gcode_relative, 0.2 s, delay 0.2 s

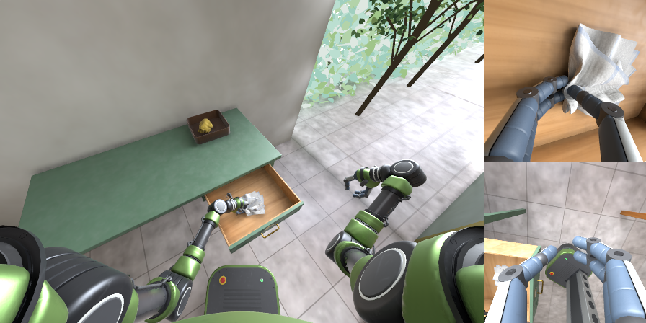R 472 -519 948, 1 0 -100, -71 -70 -1, 22, tips 0 -20 146, 12 19 147, -12 19 147. L 478 -4 706, 17 -29 -94, 48 -81 34, 0, tips 0 11 145, 12 -4 148, -12 -5 147. Base. Head 0 52. Camera 108 -1 1636, 62 0 -79, 0 -100 0

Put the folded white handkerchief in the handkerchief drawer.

T1 G91 G1 X0.0 Y0.0 Z0.0 A0.0 B0.0 C0.0 S19.2
T1 M100 (thumb) 0.0 1.7 0.1
T1 M100 (index) 0.0 -2.9 0.0
T1 M100 (middle) 0.0 -2.5 0.0
T2 G91 G1 X-3.1 Y5.4 Z3.4
